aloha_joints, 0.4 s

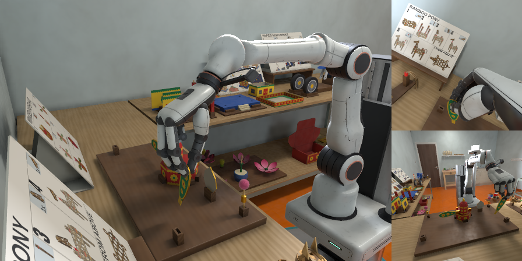R joints 10 2 88 1 59 -24, 670 -19 206, 9 19 -98, 99 -7 8, 0, tips 21 56 176, 33 76 177, 9 75 177, -14 61 79, -31 59 72. Torso joints 221. Base. Camera 985 511 542, -50 -78 -37, -84 54 0
[0.172, 0.028, 1.531, 0.011, 1.034, -0.418, 0.00, 0.021, 0.056, 0.176, 0.033, 0.076, 0.177, 0.009, 0.075, 0.177, -0.014, 0.061, 0.079, -0.031, 0.059, 0.072, 0.221, 0.000, 0.000, 0.000]

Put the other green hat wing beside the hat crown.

[-0.071, -0.086, 1.697, -0.690, 1.008, -0.096, 0.00, 0.023, 0.074, 0.170, 0.032, 0.068, 0.175, 0.008, 0.066, 0.174, -0.014, 0.062, 0.079, -0.030, 0.059, 0.073, 0.221, 0.000, 0.000, 0.000]
